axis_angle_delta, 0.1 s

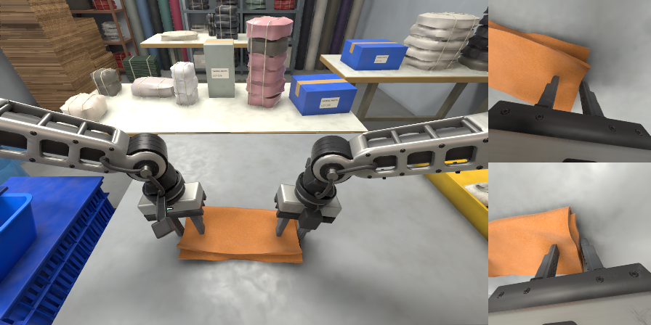R 382 -103 759, 0 17 -99, 0 -99 -17, 40. L 385 119 763, 1 -17 -99, -1 99 -17, 38. Base. Head 0 40. Camera 125 0 1176, 76 0 -65, 0 -100 0

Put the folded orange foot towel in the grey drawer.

right position: 0.0 0.4 0.0; rotation: -0.99 0.02 0.10 0.5; gripper: 3.1
left position: 0.0 -0.5 -0.1; gripper: 2.8
base: 0.0 0.0 0.0
head: 0.0 -0.1
